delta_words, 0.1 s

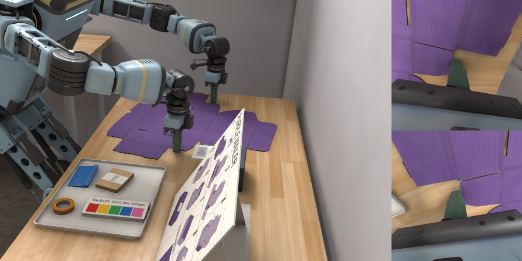R -28 644 1161, 0 100 -1, 31 1 95, 0. L 97 644 1553, 0 100 1, 29 -1 96, 0. Base. Camera 656, 2 45 89, 100 -4 0

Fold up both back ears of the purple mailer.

R right 1 down 2 away 2 tipaway 0 L left 1 down 2 near 3 tipaway 0 B500500500
